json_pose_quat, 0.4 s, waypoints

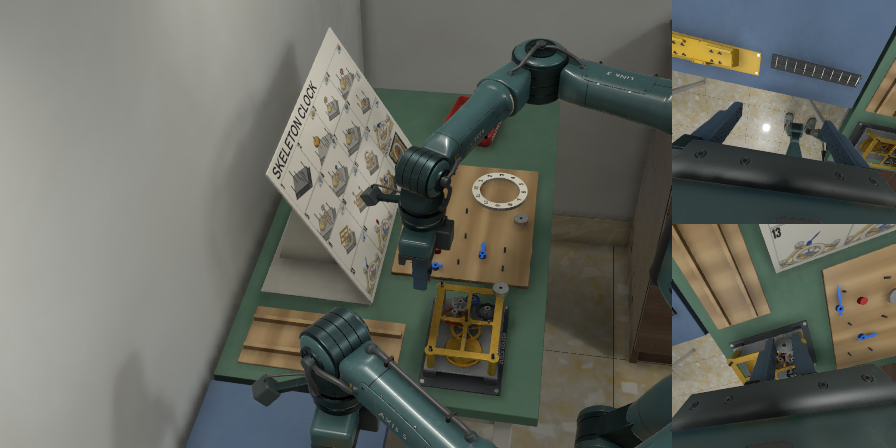R 483 -72 102, 0 -1 -100, -7 -100 1, 22. L 515 307 173, 0 0 -100, 0 -100 0, 110. Base. Camera 323 913 1139, 21 -70 -68, -97 -22 -7
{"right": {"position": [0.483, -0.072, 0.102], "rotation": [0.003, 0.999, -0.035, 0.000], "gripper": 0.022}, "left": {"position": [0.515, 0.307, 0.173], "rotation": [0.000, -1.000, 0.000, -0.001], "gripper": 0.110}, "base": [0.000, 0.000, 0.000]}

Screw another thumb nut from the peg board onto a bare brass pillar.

{"right": {"position": [0.461, 0.014, 0.109], "rotation": [0.001, 0.946, 0.325, 0.000], "gripper": 0.000}}
